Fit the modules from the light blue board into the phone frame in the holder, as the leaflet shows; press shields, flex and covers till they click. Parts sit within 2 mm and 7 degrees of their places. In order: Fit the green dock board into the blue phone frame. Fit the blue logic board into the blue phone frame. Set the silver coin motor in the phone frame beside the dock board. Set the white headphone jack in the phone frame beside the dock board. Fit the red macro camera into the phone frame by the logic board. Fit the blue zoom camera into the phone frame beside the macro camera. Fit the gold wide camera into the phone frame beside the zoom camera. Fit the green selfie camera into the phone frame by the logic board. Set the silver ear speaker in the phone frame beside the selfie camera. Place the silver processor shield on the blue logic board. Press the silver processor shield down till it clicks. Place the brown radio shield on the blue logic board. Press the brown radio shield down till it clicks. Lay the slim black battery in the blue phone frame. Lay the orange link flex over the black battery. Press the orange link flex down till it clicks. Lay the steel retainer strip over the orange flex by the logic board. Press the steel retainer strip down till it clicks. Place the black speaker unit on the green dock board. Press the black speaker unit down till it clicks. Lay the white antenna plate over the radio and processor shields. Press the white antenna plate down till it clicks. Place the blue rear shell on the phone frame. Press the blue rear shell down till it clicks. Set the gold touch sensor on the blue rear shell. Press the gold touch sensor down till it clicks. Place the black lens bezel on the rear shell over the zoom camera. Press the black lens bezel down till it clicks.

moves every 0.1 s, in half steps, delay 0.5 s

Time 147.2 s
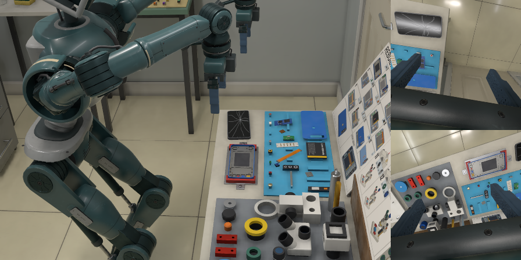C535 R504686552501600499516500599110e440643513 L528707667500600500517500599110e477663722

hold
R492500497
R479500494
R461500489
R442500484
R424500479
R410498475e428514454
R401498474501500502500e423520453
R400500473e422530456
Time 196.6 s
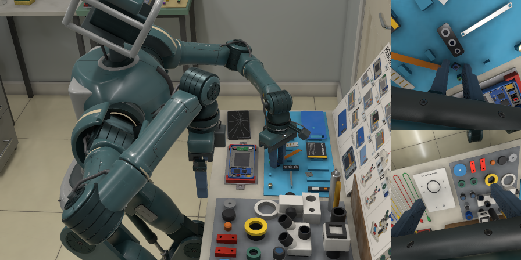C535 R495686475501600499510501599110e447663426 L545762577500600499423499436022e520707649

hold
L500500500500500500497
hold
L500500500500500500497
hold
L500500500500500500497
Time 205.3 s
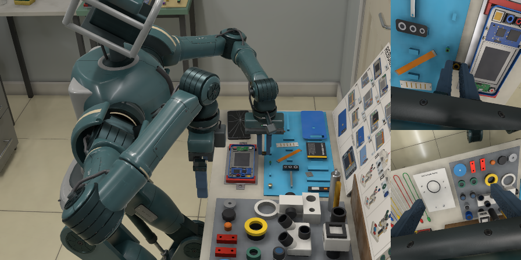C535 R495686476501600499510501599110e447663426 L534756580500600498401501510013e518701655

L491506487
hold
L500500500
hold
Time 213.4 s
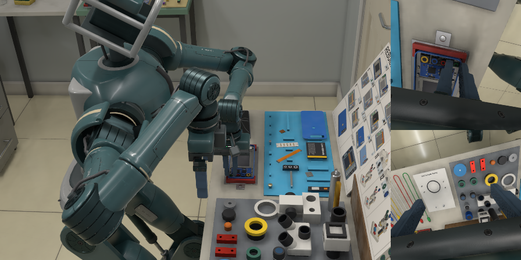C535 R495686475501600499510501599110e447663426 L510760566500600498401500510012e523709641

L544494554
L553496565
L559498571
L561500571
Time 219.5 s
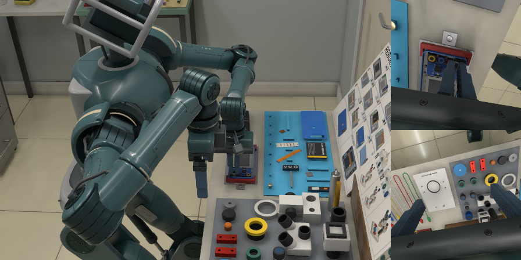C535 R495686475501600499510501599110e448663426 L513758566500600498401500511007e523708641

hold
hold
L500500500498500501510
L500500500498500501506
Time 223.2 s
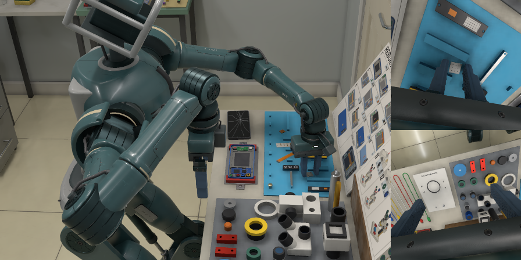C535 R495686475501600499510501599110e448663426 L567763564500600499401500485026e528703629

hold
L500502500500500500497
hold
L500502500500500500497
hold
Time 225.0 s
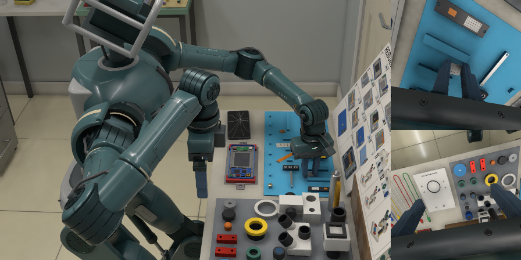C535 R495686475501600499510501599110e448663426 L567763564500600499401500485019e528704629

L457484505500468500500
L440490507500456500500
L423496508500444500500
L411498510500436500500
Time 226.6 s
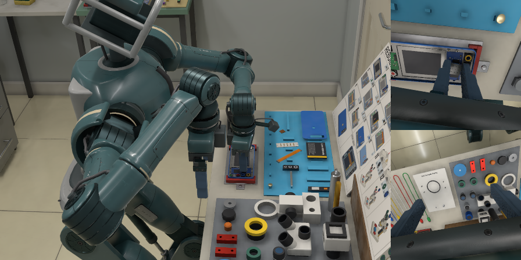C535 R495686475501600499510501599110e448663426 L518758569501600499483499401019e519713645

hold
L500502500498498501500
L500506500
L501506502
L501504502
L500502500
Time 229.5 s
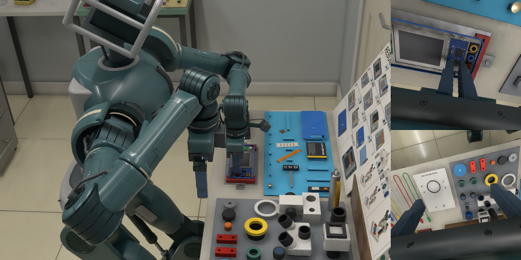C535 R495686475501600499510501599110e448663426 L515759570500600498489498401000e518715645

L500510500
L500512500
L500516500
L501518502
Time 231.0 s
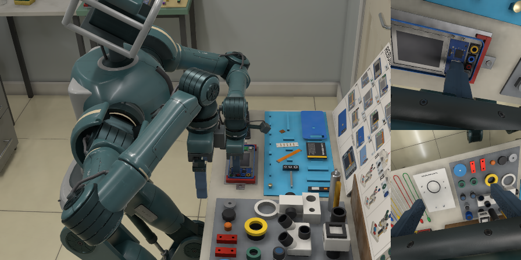C535 R495686475501600499510501599110e447663426 L515761570500600498489498401000e518716646

L539492548500484500500
L549496563500480500500
L557498572500476500500
L560500575500474500500
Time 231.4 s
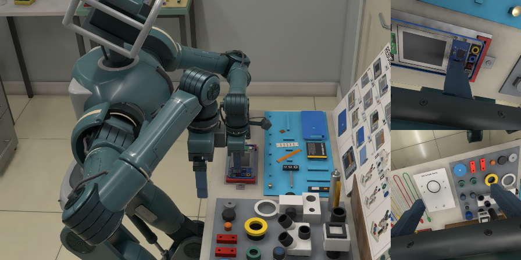C535 R495686475501600499510501599110e448663426 L516758571500600498491498400000e518715646

L560502575502474499500
L561502577502474499500
L561500577500474500500e472474538
L561500577500474500500
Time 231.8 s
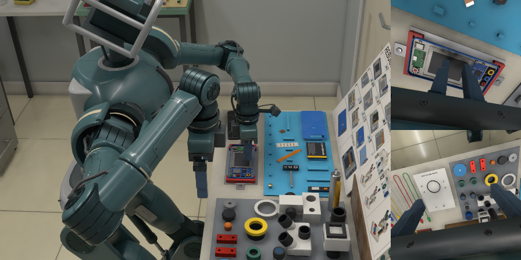C535 R495686475501600499510501599110e447663426 L527756585500600498507498400022e512710660

L558504574502476499500
L552508566500478500500
L543508556500482500500
L532508541502486499500
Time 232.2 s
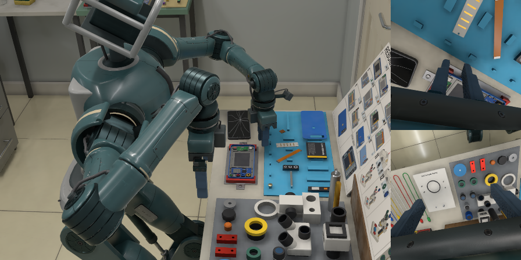C535 R495686475501600499510501599110e447663426 L539757600500600499525499403022e506706668

L522510526502492499500
L510506512500496500500
hold
L500500500
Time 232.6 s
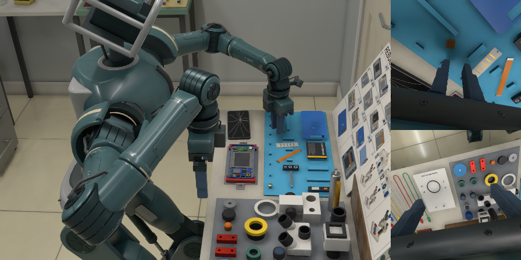C535 R495686475501600499510501599110e447663426 L551758616500600498542498409022e501703673

hold
hold
L500510500
L500518500
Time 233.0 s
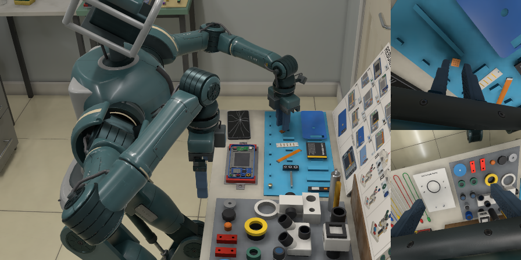C535 R495686475501600499510501599110e447663426 L555759621500600498547498412022e501702674

L499520498
L500514500
L500510500
L500506500
hold
L500502500500500500497
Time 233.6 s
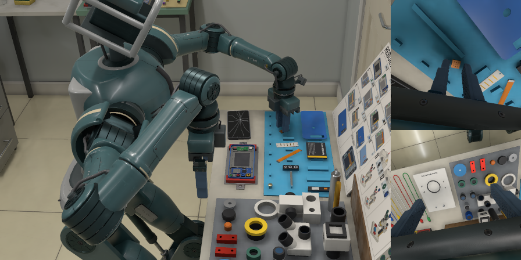C535 R495686475501600499510501599110e447663426 L555762620501600499547498412022e500703674

hold
L500502500500500500497
hold
L500502500500500500497
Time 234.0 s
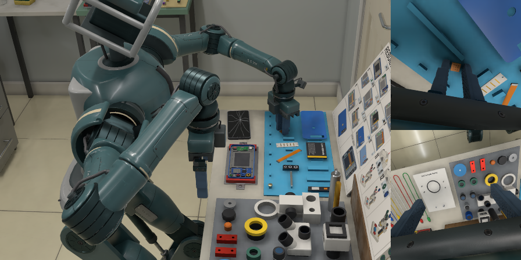C535 R495686475501600499510501599110e447663426 L555763620500600499547499412022e500704673

hold
L500502500500500500497
hold
hold
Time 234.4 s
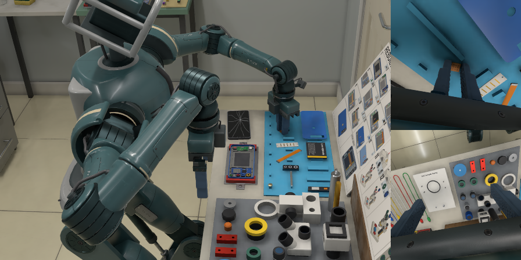C535 R495686475501600499510501599110e447663426 L555763620501600498547498412017e500704673

L500502500500500500496
L500502500500500500508
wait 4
L500496500
L500488500
L500482500
L499480498
L494480490500504500500
L487480479500508500500
L477484464500512500500
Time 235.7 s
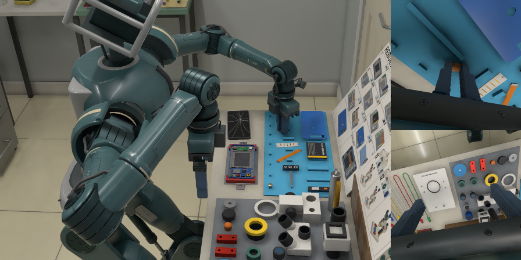C535 R495686475501600499510501599110e447663426 L555763620501600499547498412015e500704674

L465490451500516500500
L455496436500520500500
L450498427500524500500
L449500422500526500500
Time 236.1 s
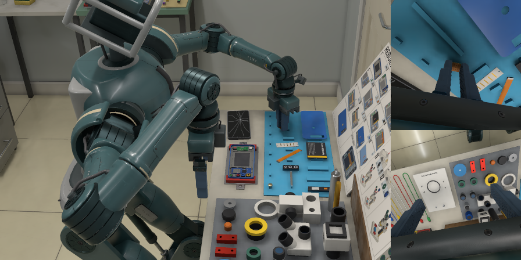C535 R495686476501600499510501599110e447663426 L554759619501600498546498411015e501703674

L448500421500526500500e532512464
L448500424500526503500
L448500424498526501500
L448502421500526500500
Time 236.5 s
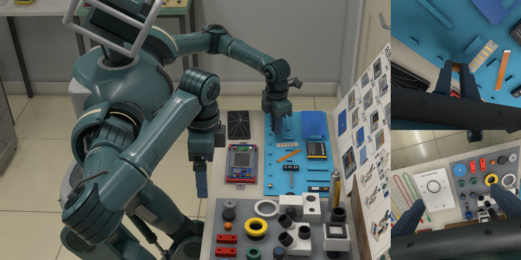C535 R495686476501600499510501599110e447663426 L546757607501600499533498405015e504705670

L449504425500524500500
L455504433500522500500
L462508443500520500500
L473510460500514500500
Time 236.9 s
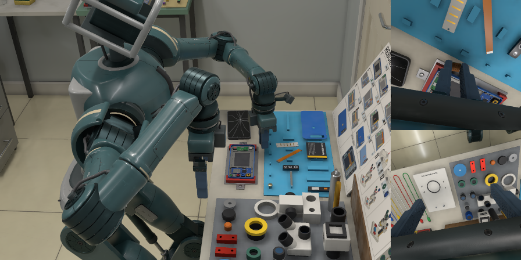C535 R495686475501600499510501599110e448663426 L536756592500600499515499401015e510707663

L481510474498508501500
L491506487
hold
hold
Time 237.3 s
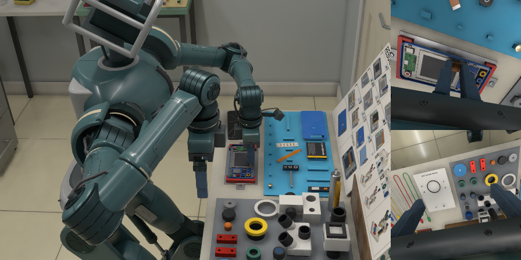C535 R495686475501600499510501599110e448663426 L523757574500600499495499400015e518712648

hold
hold
L500502500
L501504502
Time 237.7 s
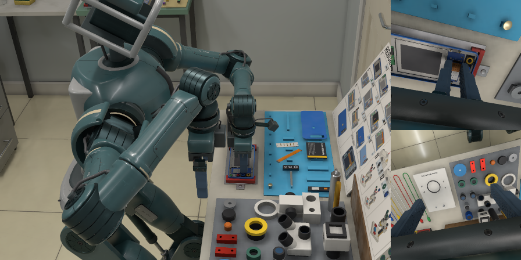C535 R495686475501600499510501599110e448663426 L520759569500600498490498401015e519714645

L501504502
L500504500
hold
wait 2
L500500500500500500510
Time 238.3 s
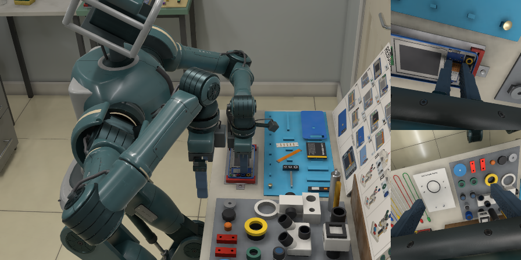C535 R495686475501600499510501599110e447663426 L520759569500600498490498401015e519714645

L500500500500500500504
hold
hold
L500498500
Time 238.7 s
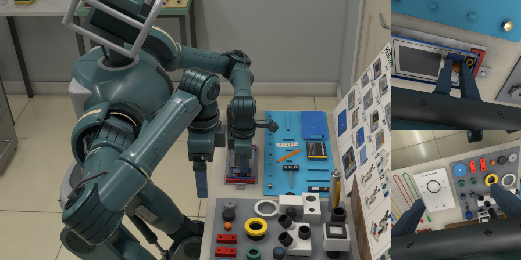C535 R495686475501600499510501599110e447663426 L520760569500600498490498401015e519714645

L500496500
L500496500
hold
hold
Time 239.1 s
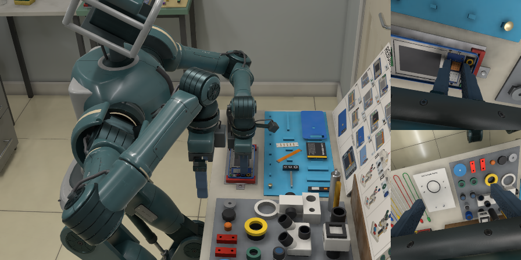C535 R495686475501600499510501599110e447663426 L520760569500600498490498401019e519714645

L500500500500500500482
hold
hold
hold
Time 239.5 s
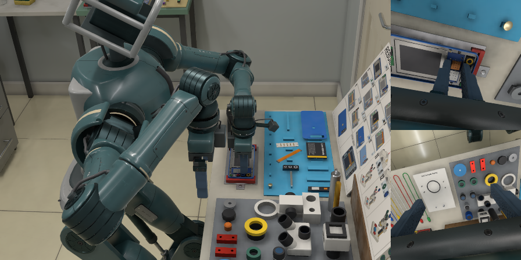C535 R495686475501600499510501599110e447663426 L520759569500600498490498401019e519714645

hold
hold
L500502500
L500506500
L500508500
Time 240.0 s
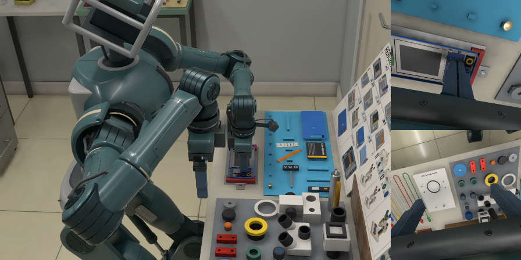C535 R495686475501600499510501599110e447663426 L520759569500600498490498401000e519714645

L500508500
L500508500
L500512500
L500514500
L500518500
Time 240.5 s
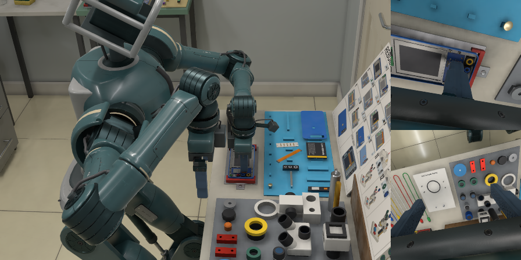C535 R495686475501600499510501599110e447663426 L520760569500600498490498401000e519714645

hold
hold
L498510501
L498500501
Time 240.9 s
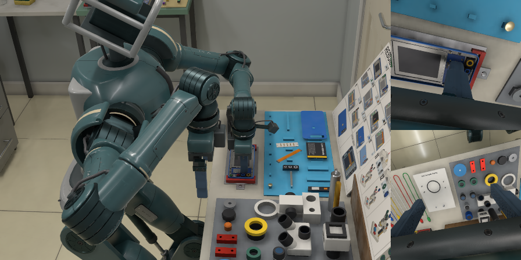C535 R494686476501600499510501599110e447663426 L520761569500600498490498401000e518715645

L500494500
L501486502
L511482504
L523484509500500500540
L541486514500500500540
L555490521500500500540
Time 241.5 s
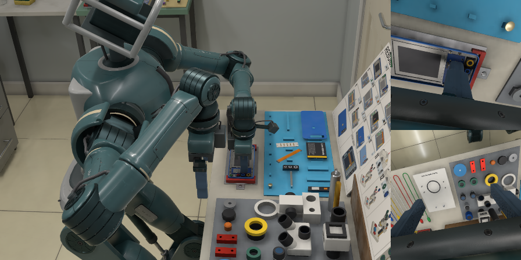C535 R495686475501600499510501599110e447663426 L520761569500600498490498401000e519715645

L570496526500500500540
L581498530500500500540
L586498532502500499540
L583500532502500499540
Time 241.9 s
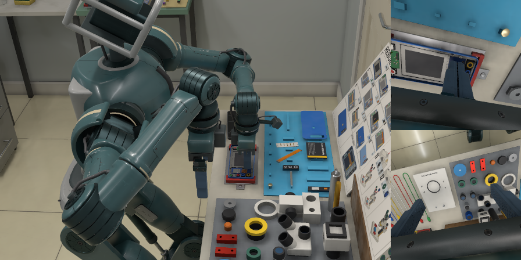C535 R495686475501600499510501599110e448663426 L524757571500600498490498401005e519713646

L583500532499500498540
L586500532
L586502532
L581504530
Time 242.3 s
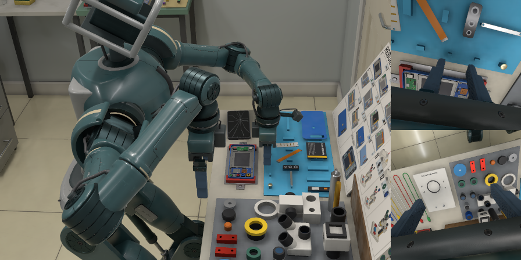C535 R495686476501600499510501599110e447663426 L542756578500600499490499401045e519708650

L573506527502500499500
L562508523
L546508516
L529508512
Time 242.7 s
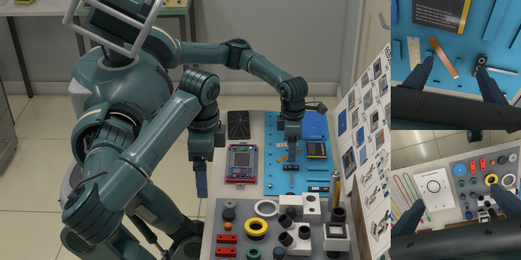C535 R495686476501600499510501599110e447663426 L561756585500600498490498401081e520706649

L514506507
hold
hold
hold
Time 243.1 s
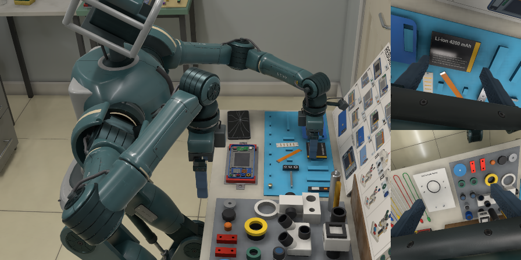C535 R495686475501600499510501599110e447663426 L575758590500600498490499401085e523704645

hold
L502508499
L502516499
L499514498
L499506498
L500502500
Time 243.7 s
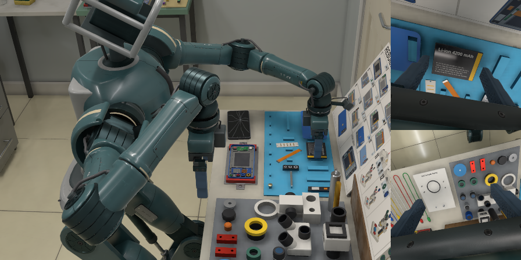C535 R495686475501600499510501599110e447663426 L577758590501600499490499401085e523704645

L500502500500500500497
L500500500
L500500500500500500497
hold
